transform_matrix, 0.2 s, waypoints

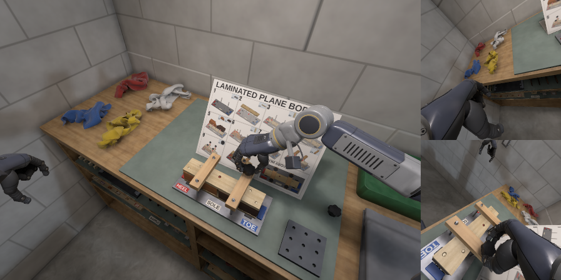R 471 -117 146, 0 0 -100, 33 94 0, 28, tips 15 24 124, 24 67 125, 6 68 125, -10 43 56, -22 42 51. L 392 459 182, 0 0 -100, -100 0 0, 44, tips 15 -6 124, 15 -87 125, 6 -44 74, -10 -40 66, -21 -39 59. Base. Head 0 46. Camera 113 1 641, 69 0 -72, 0 -100 0
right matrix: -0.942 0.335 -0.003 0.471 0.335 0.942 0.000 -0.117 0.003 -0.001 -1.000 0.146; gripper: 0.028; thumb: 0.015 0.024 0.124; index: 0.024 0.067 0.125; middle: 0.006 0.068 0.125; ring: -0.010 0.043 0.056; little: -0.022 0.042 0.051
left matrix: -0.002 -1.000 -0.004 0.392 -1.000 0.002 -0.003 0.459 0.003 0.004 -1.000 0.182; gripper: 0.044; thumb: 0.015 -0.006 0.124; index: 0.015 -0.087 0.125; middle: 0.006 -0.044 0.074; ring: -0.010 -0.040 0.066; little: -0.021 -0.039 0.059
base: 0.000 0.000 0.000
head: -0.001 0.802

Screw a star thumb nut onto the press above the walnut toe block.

right matrix: -0.752 0.659 -0.003 0.471 0.659 0.752 -0.001 -0.116 0.002 -0.003 -1.000 0.146; gripper: 0.013; thumb: 0.017 0.046 0.118; index: 0.023 0.056 0.122; middle: 0.005 0.057 0.121; ring: -0.011 0.042 0.056; little: -0.021 0.041 0.051
left index: 0.015 -0.087 0.126; ring: -0.010 -0.040 0.065
